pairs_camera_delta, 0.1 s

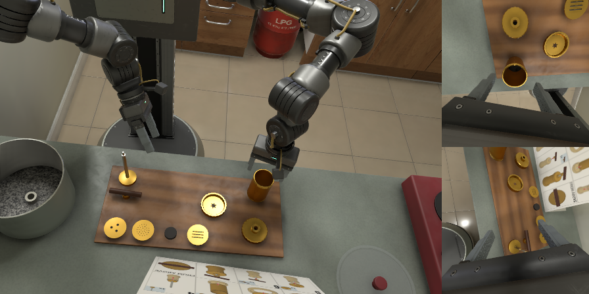R -188 -19 979, 30 86 41, 3 42 -90, 92. L 126 67 989, -13 55 82, -93 -35 9, 80. Base. Camera 980, 13 -55 -82

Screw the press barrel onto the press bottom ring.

R: position x=+57 y=+41 z=+21 rotation rx=-0.4 ry=+25.9 rz=+2.9 | L: position x=-1 y=+0 z=-1 rotation rx=+0.1 ry=+0.1 rz=-0.1 | base forward=+0 left=+0 turn_left=+0.0
